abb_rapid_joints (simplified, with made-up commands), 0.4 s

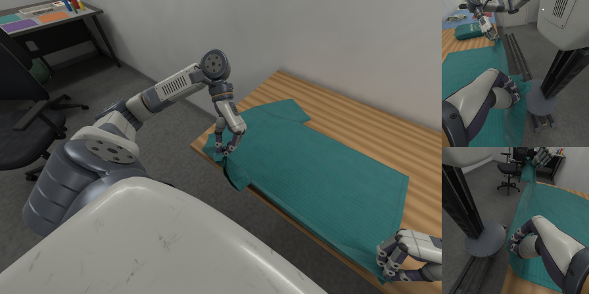R joints 26 62 -27 113 111 -95 -36, 333 -252 99, -47 0 -88, 6 100 -3, 0, tips 14 37 125, 22 49 125, 6 51 125, -12 48 122, -28 49 109. L joints 34 56 -26 118 116 -102 -18, 318 218 167, -54 2 -84, -6 100 6, 0, tips 17 -47 123, 19 -62 125, 5 -45 125, -12 -49 122, -28 -51 109. Torso joints 659. Base. Head 39 54. Camera 107 46 560, 46 37 -81, 63 -78 0
T_ROB_R: MoveAbsJ [25.5,61.6,-27.1,113.5,110.6,-94.6,-36.2], v10, fine, tool0;
T_ROB_R: g_MoveTo 0.0;
T_ROB_R: Set_thumb [13.8,37.4,124.6];
T_ROB_R: Set_index [22.0,49.0,125.2];
T_ROB_R: Set_middle [5.6,50.9,124.9];
T_ROB_R: Set_ring [-12.4,47.6,122.0];
T_ROB_R: Set_little [-27.6,49.0,109.3];
T_ROB_L: MoveAbsJ [34.2,55.9,-25.5,118.5,115.9,-101.6,-18.2], v10, fine, tool0;
T_ROB_L: g_MoveTo 0.0;
T_ROB_L: Set_thumb [17.2,-47.1,123.0];
T_ROB_L: Set_index [18.9,-62.3,124.8];
T_ROB_L: Set_middle [4.8,-45.2,124.6];
T_ROB_L: Set_ring [-12.5,-48.9,121.7];
T_ROB_L: Set_little [-27.7,-50.9,109.4];
Set_torso [658.5];
Set_base [0.0,0.0,0.0];
Set_head [38.8,54.3];

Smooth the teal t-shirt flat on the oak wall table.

T_ROB_R: MoveAbsJ [32.4,56.1,-30.4,105.0,110.5,-100.7,-34.6], v100, fine, tool0;
T_ROB_R: Set_thumb [20.0,77.5,102.4];
T_ROB_R: Set_index [17.8,26.5,113.1];
T_ROB_R: Set_middle [5.0,40.9,119.3];
T_ROB_R: Set_ring [-12.4,48.4,122.0];
T_ROB_R: Set_little [-27.5,49.2,109.3];
T_ROB_L: MoveAbsJ [48.2,51.9,-37.7,104.5,117.3,-103.5,-19.4], v150, fine, tool0;
T_ROB_L: Set_thumb [20.5,-79.4,103.2];
T_ROB_L: Set_index [19.5,-42.1,116.9];
T_ROB_L: Set_middle [5.1,-36.5,118.9];
T_ROB_L: Set_ring [-12.5,-48.8,121.7];
T_ROB_L: Set_little [-27.0,-51.5,109.4];
Set_base [0.0,-0.2,0.0];
